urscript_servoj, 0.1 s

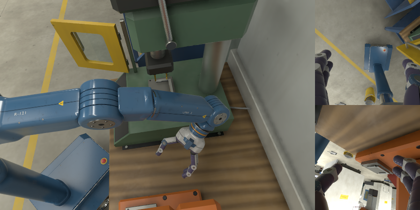R joints 103 46 40 -29 -99 45, 374 -611 141, -68 16 -72, 5 -97 -25, 95, tips 0 -56 145, 12 55 146, -12 56 147. L joints 162 0 82 0 -79 90, 546 225 462, 0 0 -100, 0 -100 0, 126, tips 0 75 145, 12 -74 147, -12 -74 147. Torso joints 794. Camera 237 -724 817, 36 38 -85, 61 -78 -8
servoj([1.7911, 0.8064, 0.6969, -0.4996, -1.7208, 0.7880]) # right
rq_move(64) # right
set_thumb([0.000, -0.056, 0.145]) # right
set_index([0.012, 0.055, 0.146]) # right
set_middle([-0.012, 0.056, 0.147]) # right
servoj([2.8188, 0.0003, 1.4265, -0.0001, -1.3768, 1.5706]) # left
rq_move(0) # left
set_thumb([0.000, 0.075, 0.145]) # left
set_index([0.012, -0.074, 0.147]) # left
set_middle([-0.012, -0.074, 0.147]) # left
set_torso([0.794])

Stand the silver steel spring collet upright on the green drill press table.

servoj([1.8348, 0.8665, 0.7143, -0.3916, -1.6300, 1.0282]) # right
rq_move(63) # right
set_index([0.012, 0.056, 0.146]) # right
set_middle([-0.012, 0.056, 0.146]) # right
servoj([2.8197, 0.0003, 1.4272, -0.0002, -1.3765, 1.5707]) # left
